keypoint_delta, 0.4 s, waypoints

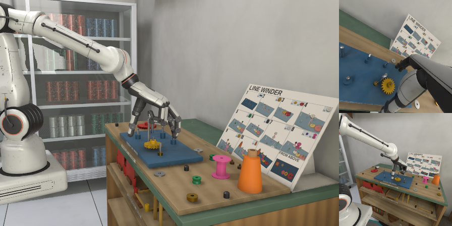R -55 291 1074, 0 100 0, 100 0 10, 136, tips 22 -15 175, 33 148 177, 9 145 178, -14 57 94, -31 55 85. Base. Camera 389, 0 20 98, 100 -2 0

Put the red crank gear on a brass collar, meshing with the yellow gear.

R500492501504501500495501499t500507502i500498501m500501500r500500500l500500500 B500500500
